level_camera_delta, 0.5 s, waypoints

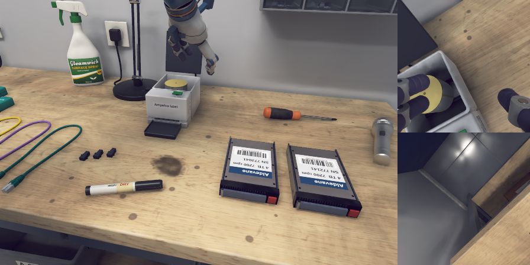R 248 122 37, 0 100 0, -54 0 84, 126, tips 0 -75 146, 12 74 147, -12 74 147. L 0 175 616, 20 81 55, 72 26 -64, 66, tips 0 42 146, 12 -40 146, -12 -41 146. Camera 338, 1 52 85, 100 -2 0

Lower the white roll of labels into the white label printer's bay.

done
